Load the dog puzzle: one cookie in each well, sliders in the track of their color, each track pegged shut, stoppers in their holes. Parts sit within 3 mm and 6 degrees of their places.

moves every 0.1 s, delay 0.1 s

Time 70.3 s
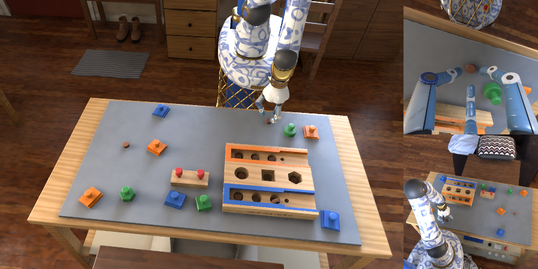C549 R567697447500600500594500467037t500473646i523513646m477513646e571560480

R500515501t500503499i497498499m503498499
R500516500t500502500i499499500m501500500
R500513500t500506501i495497501m505497501
R500508500t500507501i494497501m506497501
R500503500t500503499i496498499m504497499
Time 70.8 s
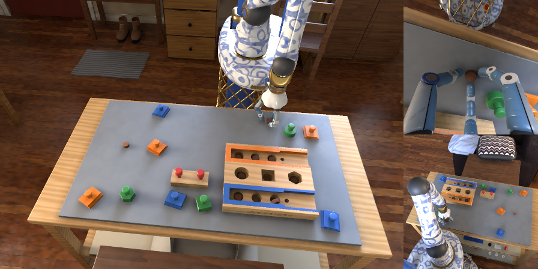C549 R566705447499600500594501467029t500478647i520511647m480512647e570564472

Rt500502500i499499500m501499500
Rt500502500i498499500m502499500
Rt500504499i496498499m504498499
Rt500507497i492495496m509495496
Rt500509496i489494494m511494494
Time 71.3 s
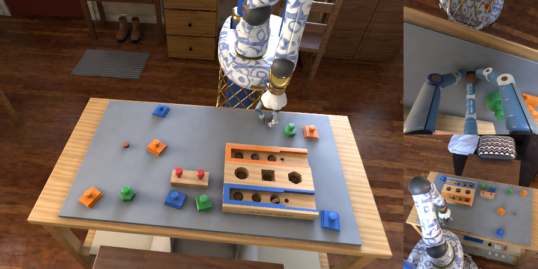C549 R566705447500600500594500467021t500482647i516510646m484509646e570565472

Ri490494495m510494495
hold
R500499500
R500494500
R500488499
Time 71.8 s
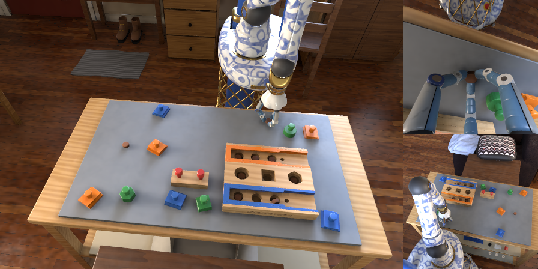C549 R566705447500600500594500467018t500484646i515509646m485508646e570565472

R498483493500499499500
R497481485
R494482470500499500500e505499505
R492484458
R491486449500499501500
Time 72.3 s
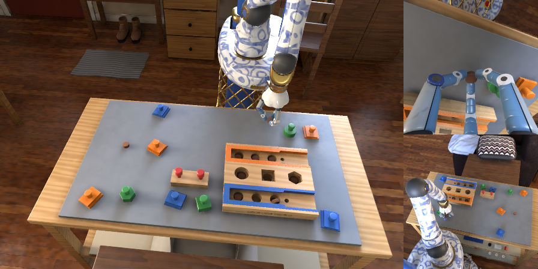C549 R565696438500600500595500468013t500486645i513508645m488507645e570561477

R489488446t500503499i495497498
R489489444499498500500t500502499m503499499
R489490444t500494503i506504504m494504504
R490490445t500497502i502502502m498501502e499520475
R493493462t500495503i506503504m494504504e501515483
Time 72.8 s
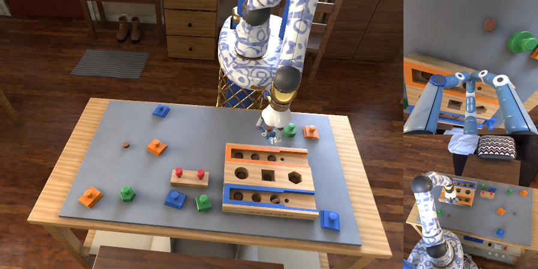C549 R560690410500600501596500471006t500488644i509505644m491505644e570568468

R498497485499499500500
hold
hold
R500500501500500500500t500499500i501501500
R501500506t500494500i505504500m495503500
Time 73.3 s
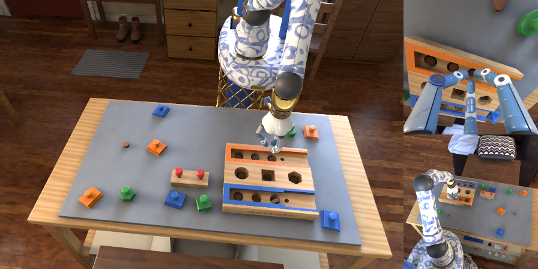C549 R559689403500600500596500471015t500485646i513507647m487508647e570572463

R502500512t500488500i510506500m490506500
R504501522500501500500
R506502530t500494500
R507502538500501500500
R508502544
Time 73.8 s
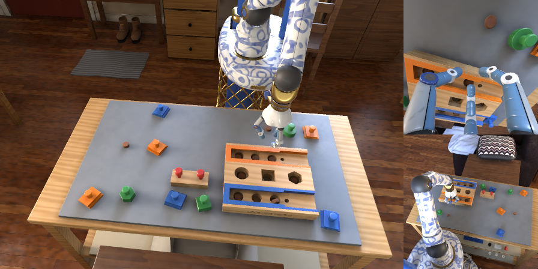C549 R561689413500600500596500470037t500473646i523513647m477513647e571568468

R509502547500501500500
R509503548501501500500
R509505547501501500500
R509508544501501500500e503491517
R507511536501501500500e504496509
